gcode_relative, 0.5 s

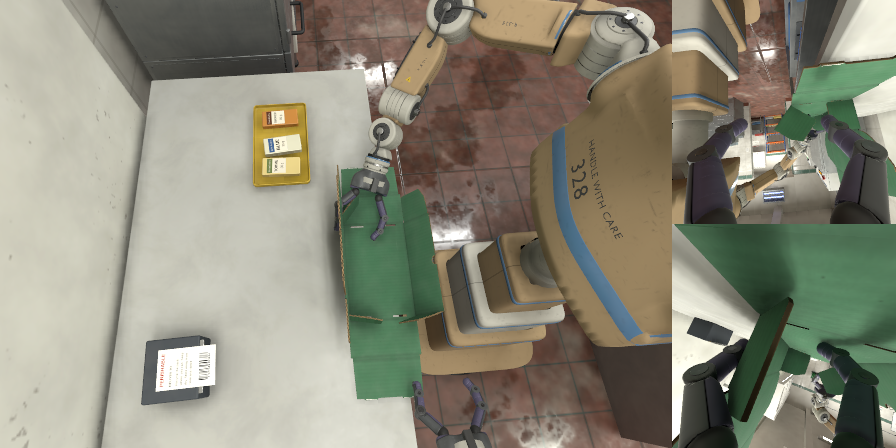R 474 -102 29, 34 78 -53, -93 22 -28, 78, tips 0 -47 146, 0 47 147. L 338 257 62, 2 -83 -56, 100 -2 7, 87, tips 0 52 146, 0 -51 147. Base. Camera 554 218 867, -4 -38 -93, -100 8 1

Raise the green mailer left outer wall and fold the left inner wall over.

T1 G91 G1 X0.1 Y0.3 Z0.0 A0.0 B0.0 C0.0 S90.9
T1 M100 (thumb) 0.0 -0.3 -1.2
T2 G91 G1 X-9.3 Y41.1 Z-56.5 A-6.9 B3.0 C-0.5 S87.8
